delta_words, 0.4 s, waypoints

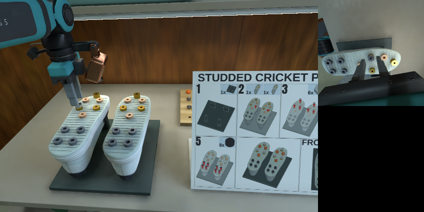R -256 299 510, 0 100 0, -5 0 100, 31. Base. Camera 478, -3 55 83, 100 5 0

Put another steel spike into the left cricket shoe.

R left 1 up 7 ccw 35 B500500500
